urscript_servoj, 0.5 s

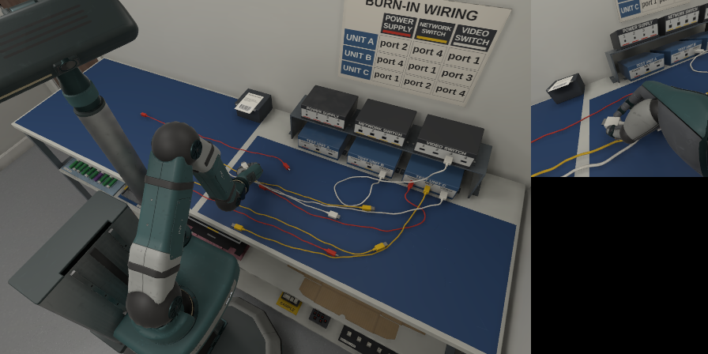R joints -99 41 129 -53 68, -69 549 903, -65 52 -55, 62 78 0, 9, tips 15 27 124, 16 58 125, 7 44 65. Torso joints 632. Base. Camera 448 -51 1819, -37 50 -78, 87 48 -10
servoj([-1.7360, 0.7144, 2.2429, -0.9317, 1.1926])
rq_move(232)
set_thumb([0.015, 0.027, 0.124])
set_index([0.016, 0.058, 0.125])
set_middle([0.007, 0.044, 0.065])
set_torso([0.632])
set_base([0.000, 0.000, 0.0000])

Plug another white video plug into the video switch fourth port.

servoj([-1.7347, 0.6826, 2.2528, -0.9105, 1.1919])
rq_move(255)
set_thumb([0.016, 0.034, 0.122])
set_index([0.017, 0.051, 0.123])
set_middle([0.007, 0.045, 0.063])
set_base([0.000, 0.000, -0.0001])
